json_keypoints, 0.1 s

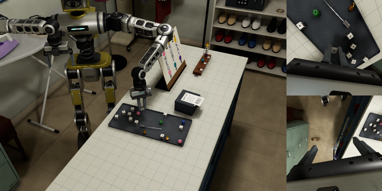R 357 -69 332, 0 0 -100, 0 100 0, 110. L 437 334 68, 20 4 -98, 23 -97 0, 17. Base. Camera 1580 311 1113, -77 2 -64, 6 100 -4
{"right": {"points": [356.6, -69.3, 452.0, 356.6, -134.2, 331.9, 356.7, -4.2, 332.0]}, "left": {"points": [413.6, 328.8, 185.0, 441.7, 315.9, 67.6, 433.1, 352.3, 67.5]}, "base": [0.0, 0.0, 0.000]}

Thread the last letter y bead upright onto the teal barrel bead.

{"right": {"points": [356.6, -69.2, 451.9, 356.6, -134.2, 331.9, 356.7, -4.2, 331.9]}, "left": {"points": [401.9, 360.1, 187.3, 424.6, 352.3, 68.7, 412.8, 381.2, 68.6]}}
